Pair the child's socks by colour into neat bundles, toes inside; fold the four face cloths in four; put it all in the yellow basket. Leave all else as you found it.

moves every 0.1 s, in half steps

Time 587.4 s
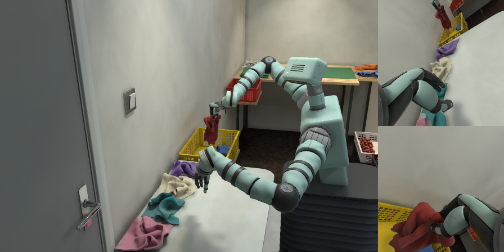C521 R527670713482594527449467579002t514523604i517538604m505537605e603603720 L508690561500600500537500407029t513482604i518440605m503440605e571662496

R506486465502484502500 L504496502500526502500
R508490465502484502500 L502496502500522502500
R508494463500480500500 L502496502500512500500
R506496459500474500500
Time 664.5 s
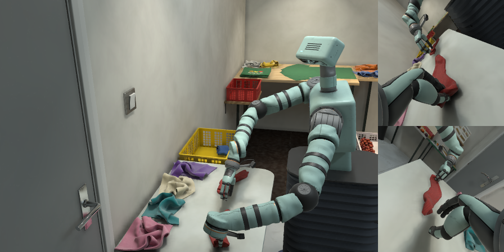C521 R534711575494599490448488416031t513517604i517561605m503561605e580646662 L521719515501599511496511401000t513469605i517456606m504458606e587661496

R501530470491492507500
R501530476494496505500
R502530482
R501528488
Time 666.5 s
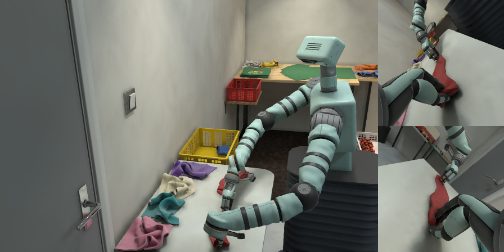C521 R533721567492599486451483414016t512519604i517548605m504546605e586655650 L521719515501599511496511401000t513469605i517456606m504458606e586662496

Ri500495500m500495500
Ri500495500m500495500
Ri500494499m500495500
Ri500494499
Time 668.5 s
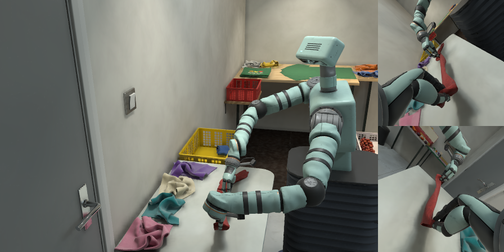C521 R534705574491598485451483415000t512528603i517538604m504533602e579644664 L521703519501599511496511401000t513469605i517456606m504458606e589653490

R505468512 L503468508
R505476510 L503476506
R505486506
hold
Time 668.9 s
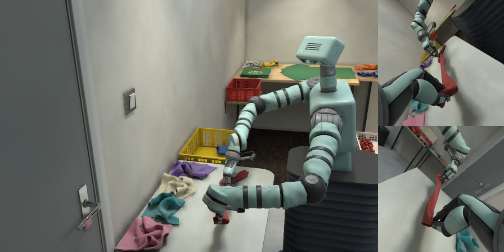C521 R535700576491598485451483415000t512529603i517538604m504533602e579641667 L521698520501599511496511401000t513469605i517456606m504458606e589651490

hold
L502496502
hold
hold
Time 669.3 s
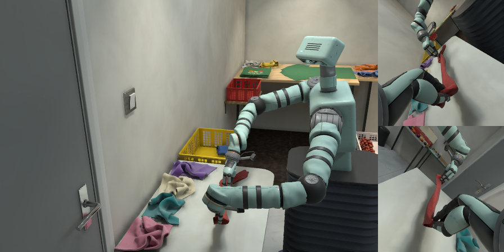C521 R535700576491598485451483415000t512529603i517538604m504533602e579641667 L521698520501599511496511401000t513469605i517456606m504458606e589651490

hold
hold
hold
hold
hold
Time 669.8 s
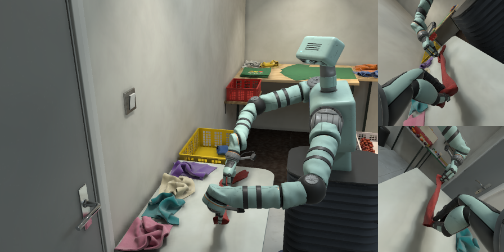C521 R535700576491598485451483415000t511529603i517538604m504533602e579641667 L521698520501599511496511401000t513469605i517456606m504458606e589651490

hold
hold
hold
hold
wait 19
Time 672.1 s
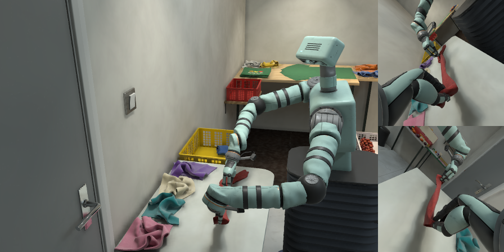C521 R535700576491598485451483415000t511529603i517538604m504534603e579641667 L521698520501599511496511401000t513469605i517456606m504458606e589651490

hold
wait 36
R508496515 L506494515
R513494529500504500500 L505494530500504500500
R516494541500506500500 L507492544500506500500
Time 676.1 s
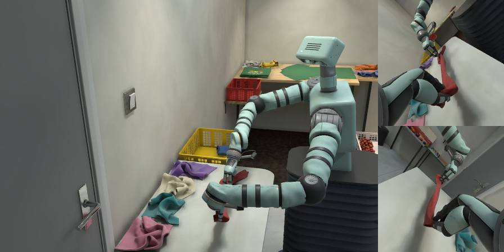C521 R536700579491598485449483416000t511529603i517538604m504534603e579641671 L522698524501599511494511401000t513469605i517456606m504458606e589651490

R517494550502508500500 L506492556500506502500
R520492558502510498500 L507492564500508502500
R523494562502510498500e508496557 L507492568500510500500
R523494562502510498500 L507494568500510500500
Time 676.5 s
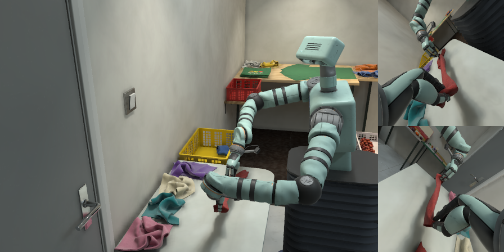C521 R540699593490599487443484419000t511529603i517538604m504534603e580642684 L523697539501599510487510401000t513469605i517456606m504458606e587653492

R521494564502510498500 L505494570500508500500
R521496564502510498500 L505494570500508500500
R523498562502508498500 L505494570502510500500
R523498562502508500500 L505496570502510500500
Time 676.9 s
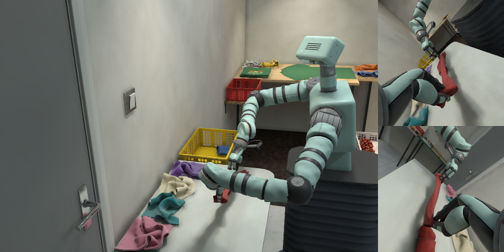C521 R545698607490599489437485424000t511529603i517538604m504534603e585642697 L524697554503599510480511403000t513469605i517456606m504458606e581656496

R521496562502510500500 L503496570500510502500
R521498562502510498500 L503496570500508502500
R521498562502508498500 L505496570500508500500
R519498562502508498500 L503498570500510500500
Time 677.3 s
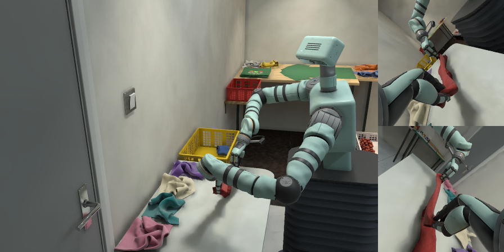C521 R549698621490599490432486428000t511529603i517538604m504534603e591643709 L524697570503599510473510404000t513469605i517456606m504458606e575659503

R516500561502508498500 L503500570500508500500
R516502561502508498500 L503502570500508502500
R517502563500508498500 L503502570500508502500
R515502563500508498500e535484543 L501502570500508500500
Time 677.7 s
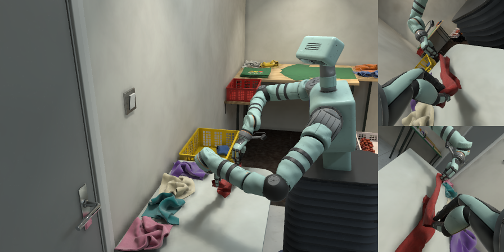C521 R552699634491599491427487433000t511529603i517538604m504534603e599642720 L524698585504600509467510406000t513469605i517456606m504458606e568662512

R513502563502508500500 L501504570500508500500
R512502561502506500500 L501506570500508502500
R512504559502506498500 L501504568500510502500
R512504555502508498500 L501504562500508502500
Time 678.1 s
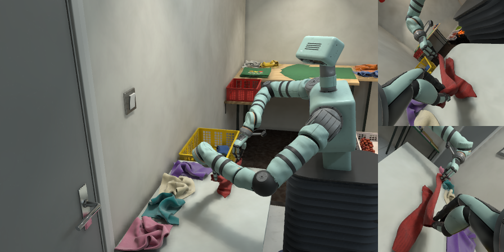C521 R555701648491599493423489437000t511529603i517538604m504534603e608639728 L524700601504600508461509409000t514469605i517456606m504458606e562665524

R509504549502508500500 L500506556500506502500
R508502539 L501504544500506500500
R507500529500502498500 L501502532500504500500
R503500514500502498500 L502500518
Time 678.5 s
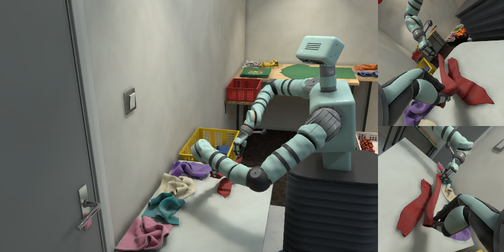C521 R556702656492599493421489439000t511529603i517538604m504534603e614637733 L524702610505600508457509410000t514469605i517456606m504459606e558666533

R502498502
hold
L502496498
hold
hold
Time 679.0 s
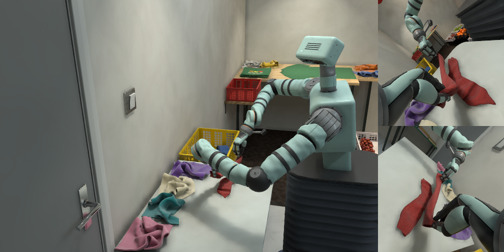C521 R556702656492599493421489440000t511529603i517538604m504534603e614637733 L524702610504600508458509410000t514469605i517456606m504459606e558666534

L502498498
R500498498
hold
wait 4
R502502500 L502502500
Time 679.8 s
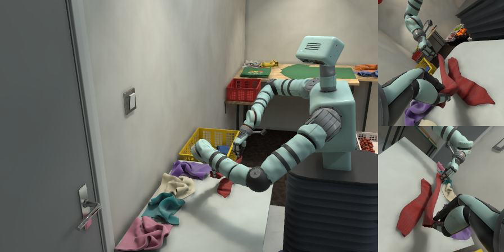C521 R556702656492599493421489440000t511529603i517538604m504534603e614637733 L523702610504600508458509410000t514469605i517456606m504459606e558666533

R502508500 L502508500
R502514500 L502514500
R502518500 L500516500
R502518500 L500518500
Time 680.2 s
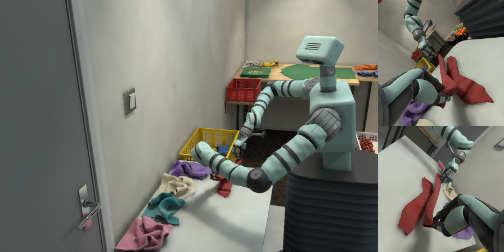C521 R556705656492599493421489440000t511529603i517538604m504534603e614639732 L523705610504600508458509410000t514469605i517456606m504459606e559668534

R502518500 L502520500
R504520500 L506518497
R508518497 L508516495
R513516491 L513516493
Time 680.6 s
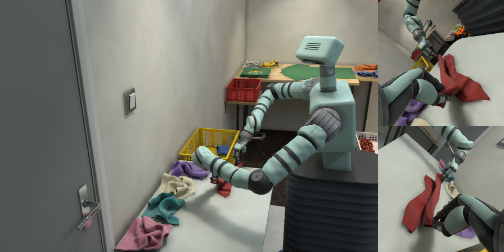C521 R556710656492599493421489440000t511529603i517538604m504534603e615643732 L524710609504600508458509410000t514469605i517456606m504459606e560670535

R515514488 L517516490
R517514488 L517514488
R517516490 L515514490
R515516490 L515516490
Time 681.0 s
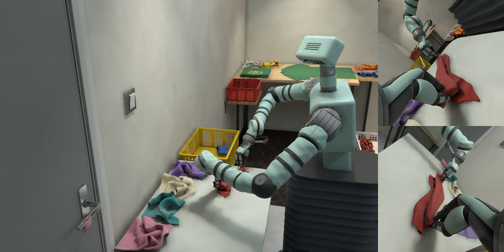C521 R559714653492599493421489440000t511529603i517538604m504534603e616648731 L527714607504600508458509410000t514469605i517456606m504459606e563672532

R515516490 L515516490
R513516493 L511514493
R510514495 L510514495
R508512497 L510512497
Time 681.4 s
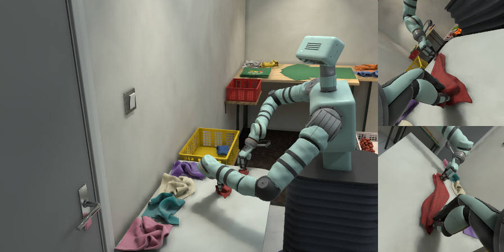C521 R562718652492599493421489440000t511529603i517538604m504534603e617652730 L529718605504600508458509410000t514469605i517456606m504459606e566674531

R508508497 L508508497
hold
hold
R502498500
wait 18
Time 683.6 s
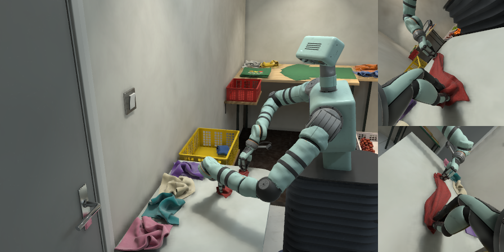C521 R562720651492599493421489440000t511529603i517538604m504534603e618654730 L530720605504600508457509410000t514469605i517456606m504459606e566675530

R504498500 L500498496
R504498502t503513496i499492496m500501500 L497500492t501481492i499511495m500503497e504504504
R506498503t502504499i500504500m500511502 L497500490t500496497i500497499m499492499
R506498503t501496501i501516502m499517503 L499498490t499510499i501486500m499484500
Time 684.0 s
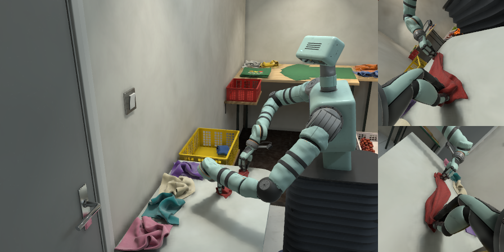C521 R563720652492599493421489440000t511530603i517542605m503540604e618654730 L529720604504600508457509410002t513468604i517453606m504454605e567676530

R506498503t502493502i501515501m499515502 L497498490t499513500i501485500m499485500
R506498503i501513500m500512501 L497498492t500514500i501487499m500488500
Ri500505499 L500498496t500507500i500495499m500495500
Rt500499500i500501500m501504500 L502498498t500502500i500499500
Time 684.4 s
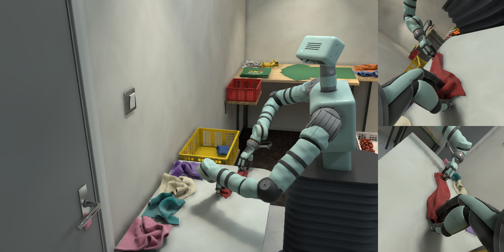C521 R564720652492599493421489440019t513523605i518556605m503554605e619654731 L529720602504600508457509410029t513481604i518440605m503440605e567675530

hold
hold
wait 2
R504486504 L500486496
R509476505e499478508 L499474490
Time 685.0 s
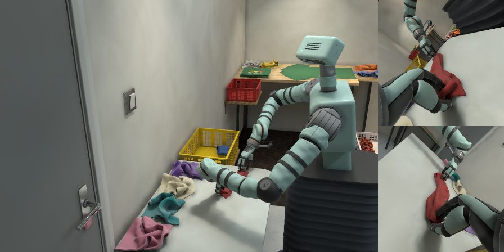C521 R564718653492599493421489440019t513523605i518555605m504555605e619653731 L528719602504600508457509410029t513481605i518440605m503440605e567675529

R508470503e495472509 L496466482500498500500
R506466501502498500500e493472507 L493460477500496500500
R500464496502492500500 L493458471500492500500
R493466489502486498500 L490456465500486500500
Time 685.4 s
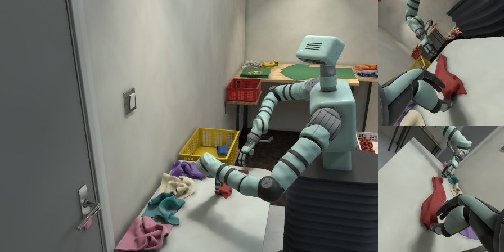C521 R564711653492600494424490436019t513523605i518555605m504555605e618646733 L527710596503600508462509408029t513481605i518440605m503440605e566671524

R486470481504486496500 L488456461500484500500
R481472474504486496500 L486458459500484500500
R477478468502486498500 L486464459500484500500
R475484469502488498500 L488470463500486500500
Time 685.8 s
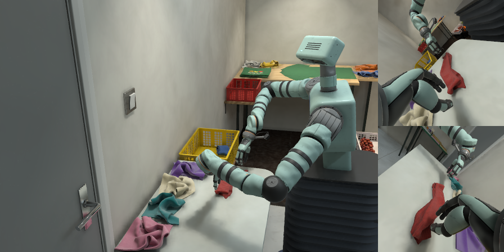C521 R559707647495600496431494428019t513523605i518555605m504555605e609639729 L523702587502600508474509404029t513481605i518440605m503440605e568666515

R477490472502492498500 L491476469500490498500
R481494476500494500500 L493482477500492500500
R491494487500496500500 L497490488
hold
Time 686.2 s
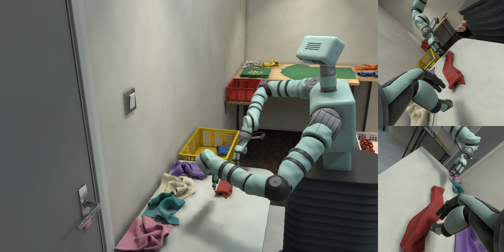C521 R556706643497600496434495425019t513523605i518555605m504555605e603637724 L521699583502600509479509403029t513481605i518440605m503440605e569663512

L502496502500500500500
hold
R502498500
hold
R497498494500498500500t500495500i500505500m500505500
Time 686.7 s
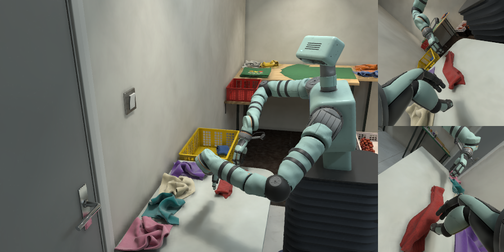C521 R556706643496600496434495425019t513523605i518555605m504555605e602637724 L521699583502600509479509403029t513481605i518440605m503440605e569663512

R488498483500496500500t500492500i500508500m500508500
R477500472500492500500
R470502463502488500500
R465504457502486500500
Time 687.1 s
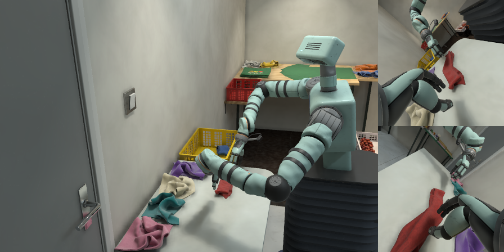C521 R551706637497600497438496421034t513516605i518563605m504563605e596636718 L521699583502600509479509403029t513481605i518440605m503440605e569663512

R463506456500484500500
R465510455500484500500
R470514459502484500500
R472516465502486502500
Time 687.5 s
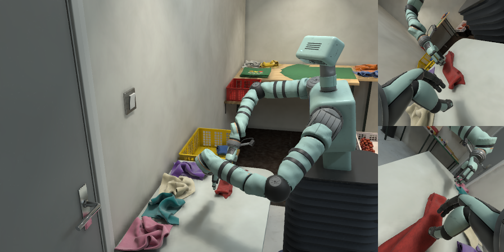C521 R542710627499600497449497414035t513516605i518563605m504563605e587634706 L521699583502600509479509403029t513481605i518440605m503440605e569663512

R477520468500490502500e477512452
R481528474500494500500
R486536479
R490538485
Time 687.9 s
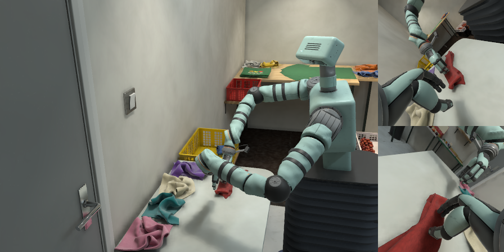C521 R537717621499600498454498411035t513516605i518563605m504563605e583638696 L521699583502600509479509403029t513481605i518440605m503440605e569663511

R495532490
R497520494
hold
hold
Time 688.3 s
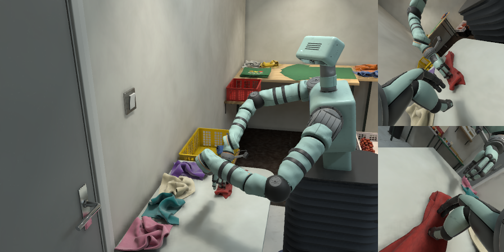C521 R536721619499600498453498412036t513515605i518563605m504563605e583642693 L522699583502600509479509403029t513481605i518440605m503440605e569663512

hold
hold
hold
Rt500507500i500496500m500496500
Ri500495500
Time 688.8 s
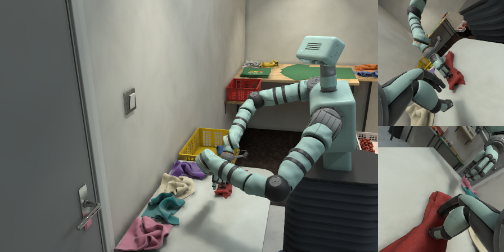C521 R536721619499600498453498412032t513516605i518561605m504561605e583642693 L522699583502600509479509403029t513481605i518440605m503440605e569663512

Ri500495500m500495500
Rt500506500i500495500m500495500
Rt500506500i500495500m500495500
Rt500506500i500495500m500495500
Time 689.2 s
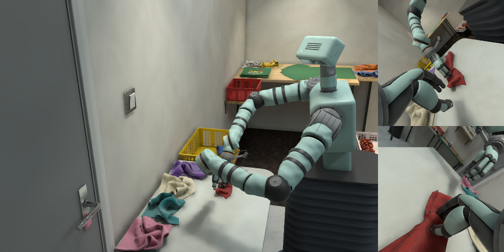C521 R536721619499600498453498412021t512522605i518555605m504555605e583642693 L522699583502600509479509403029t513481605i518440605m503440605e569663512

Rt500506500i500494500m500495500
Rt500506500i500494500m500495500
Rt500507499i500494499m500495500
Rt500507499i500494499m500495500
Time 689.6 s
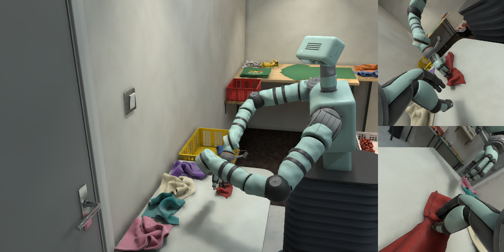C521 R536721619499600498453498412009t512528605i518549605m504549605e583642693 L522699583502600509479509403029t513481605i518440605m503440605e569663512

Rt501506500i500494500m500495500
Rt501505500m500495500
Rt501501500i500494500m500495500
Ri500492498m500494499
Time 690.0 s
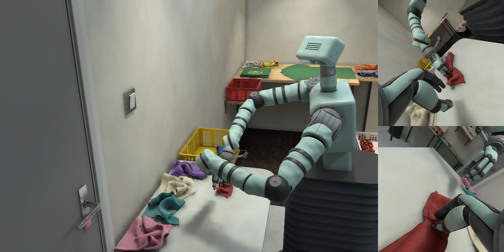C521 R536721619498600498453497412004t512528605i518545606m503545606e583642693 L522699583502600509479509403029t513481605i518440605m503440605e569663512

R504504502m500493499
Rm500493499
Rt501511497m500497498
Rt502520494i498490496m501495497
Rt503527490i498485493m501493495
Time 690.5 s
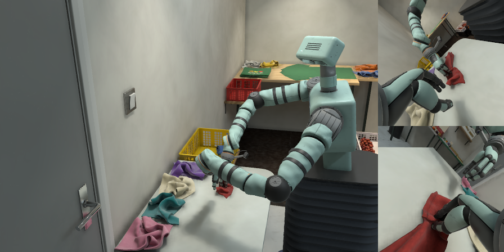C521 R536721619498600498453497412003t512527605i518543606m503543606e583642693 L522699583502600509479509403029t513481605i518440605m503440605e569663512

hold
hold
hold
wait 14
R504492504
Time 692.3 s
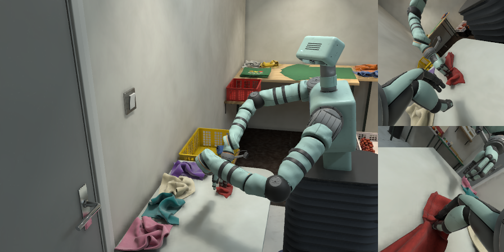C521 R536721619499600498453497412002t511528605i516543606m504543606e583642693 L522699583502600509479509403029t513481605i518440605m503440605e569663512

R504480504
R502466502
R504454502
R506446503
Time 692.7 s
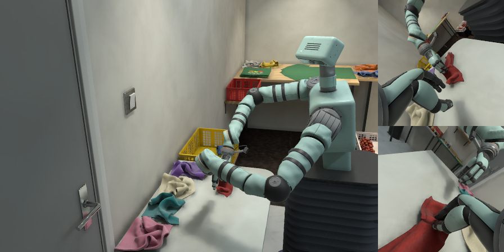C521 R536713619498600498453497412002t511528605i516543606m504543606e583638695 L521699583502600509479509403029t513481605i518440605m503440605e569663511

R507444505e497460510
R505442506
R505444506498502500500
R505444508498506500500
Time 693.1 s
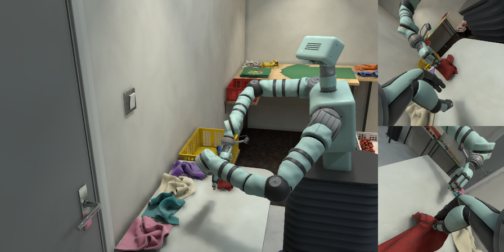C521 R536701620498600497452496412002t511528605i516543606m504543606e583628698 L521699583502600509479509403029t513481605i518440605m503440605e569663511

R505444510498508500500
R505444512498508502500
R507444513496508502500
R508444515496506500500
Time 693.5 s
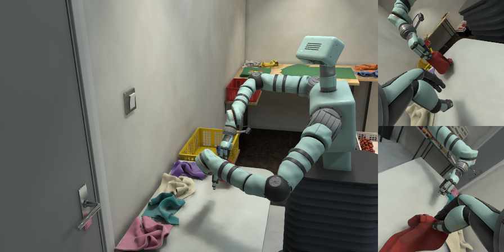C521 R537689623496600495447494416002t511528605i516543605m504543606e585620703 L521699583502600509479509403029t513481605i518440605m503440605e569663511

R506444517498506500500
R506446519498508502500
R506446519498508502500e516462518
R506450519498506500500e516464516
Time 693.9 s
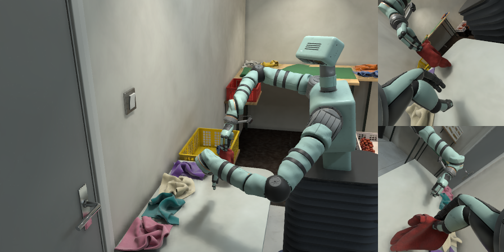C521 R538677627495600494442492419002t511528605i516543605m504543606e588611707 L521699583502600509479509403029t513481605i518440605m503440605e569663511

R508456517498506500500
R508464515498506500500
R505472512i500485493
R503486506500502500500
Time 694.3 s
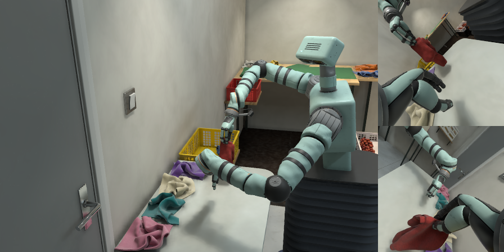C521 R538671630494600493439491421002t511528605i518542605m504544606e591606711 L521699583502600509479509403029t513481605i518440605m503440605e569663511

R504494502
hold
hold
hold
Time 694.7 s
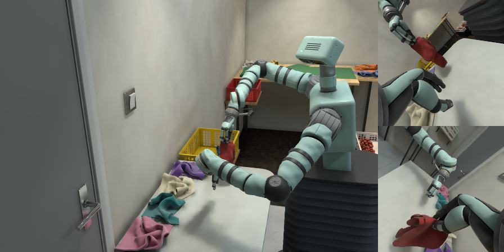C521 R538671630494600493439491421002t511528605i519541605m504544606e592605711 L521699583502600509479509403029t513481605i518440605m503440605e569663511

hold
hold
hold
hold
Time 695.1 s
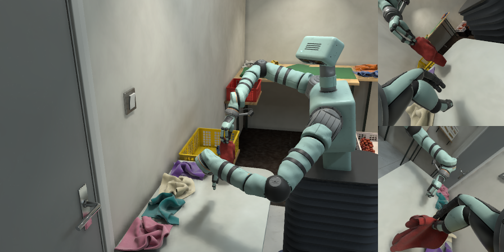C521 R538671630494600493439491421002t511528605i519541605m504544606e591605711 L521699583502600509479509403029t513481605i518440605m503440605e569663511

hold
hold
hold
hold
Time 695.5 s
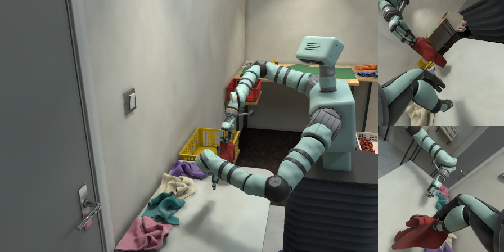C521 R538671630494600493439491421002t511528605i519541605m504544606e591605711 L521699583502600509479509403029t513481605i518440605m503440605e569663511

hold
hold
hold
hold
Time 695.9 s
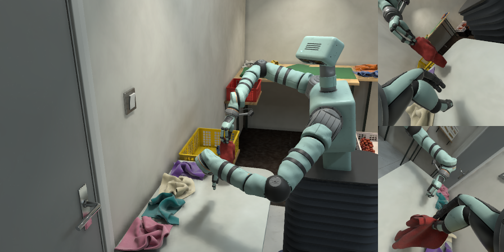C521 R538671630494600493439491421002t511528605i519541605m504544606e591605711 L521699583502600509479509403029t513481605i518440605m503440605e569663511

hold
hold
hold
hold
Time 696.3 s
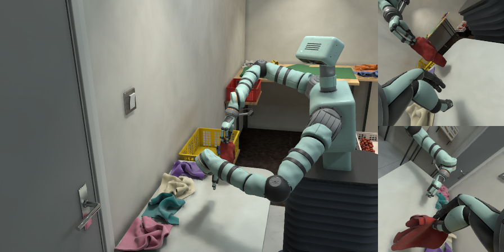C521 R538671630494600493439491421002t511528605i519541605m504544606e591605711 L521699583502600509479509403029t513481605i518440605m503440605e569663511

hold
B501492500
B502477500
B503464500
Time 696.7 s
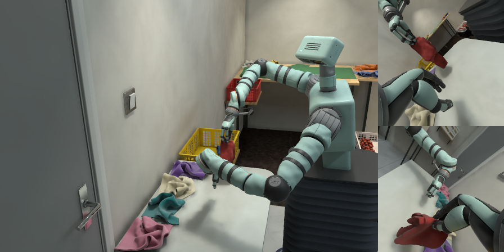C521 R540671634495600494439492421002t511528605i519541605m504544606e593605716 L522700588502600510479510403029t513481605i518440605m503440605e570663516

B503455500
L505494510 B504452500
B504457500
R499498490 B502469500
